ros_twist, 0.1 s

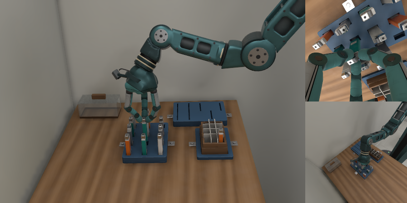R 455 352 111, 0 0 -100, -25 -97 0, 10, tips 0 -14 151, 11 6 151, -12 7 152. Base. Camera -398 1017 686, 69 -57 -44, -66 -75 -6

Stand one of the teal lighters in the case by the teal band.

twist: {linear: {x: -0.029, y: -0.033, z: 0.149}, angular: {x: 0.00, y: 0.00, z: 0.00}}
gripper: {position: 0.000}
thumb: {thumb_x: 0.000, thumb_y: 0.000, thumb_z: 0.000}
index: {index_x: 0.000, index_y: 0.000, index_z: 0.000}
middle: {middle_x: 0.000, middle_y: 0.000, middle_z: 0.000}
cmd_vel: {linear: {x: 0.000, y: 0.000}, angular: {z: 0.00}}
